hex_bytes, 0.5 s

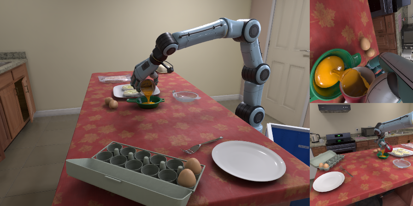R -45 298 1058, 7 75 66, -94 26 -20, 70, tips 18 12 148, 25 99 149, 5 101 149, -15 95 144, -33 96 130. Camera 1344, 0 35 94, 100 1 0

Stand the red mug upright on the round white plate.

74C7CC7B0727C6672683D800800800800800800800800800800800800800800800
